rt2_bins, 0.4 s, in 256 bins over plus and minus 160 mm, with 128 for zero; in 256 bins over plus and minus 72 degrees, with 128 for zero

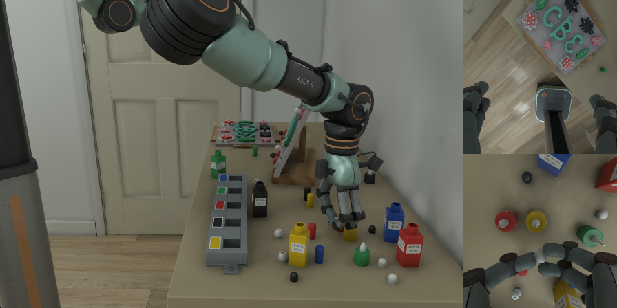R 327 -523 40, 0 -1 -100, -43 -90 1, 3, tips 0 -12 129, 12 11 131, -12 5 129. L 579 187 287, 0 0 -100, 0 -100 0, 126, tips 0 75 145, 12 -74 147, -12 -74 147. Base. Camera -273 -887 420, 64 70 -33, 74 -68 0

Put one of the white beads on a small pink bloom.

0 92 173 157 128 128 179 255 128 128 128 128 128 128 128 128 128 128 128 128 128 128 128 0 128 128 128 128 128 128 128 128 128 128 128 128
